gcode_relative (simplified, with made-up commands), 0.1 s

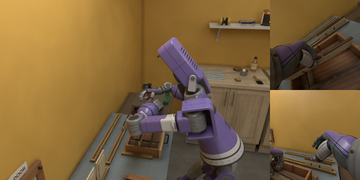R 412 -324 207, 36 70 -61, 86 0 50, 28, tips 15 25 124, 24 68 125, 6 68 125, -10 40 66. L 374 -125 94, -8 -1 -100, -100 1 8, 3, tips 16 -38 125, 23 -57 123, 4 -57 123, -10 -40 66. Base. Camera 123 1157 1005, 21 -88 -42, -97 -23 -1

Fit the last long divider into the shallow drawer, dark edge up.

T1 G91 G1 X0.0 Y0.0 Z0.0 A0.0 B0.0 C0.0 S27.7
T2 G91 G1 X0.1 Y0.3 Z-2.1 A0.0 B0.0 C0.0 S0.0
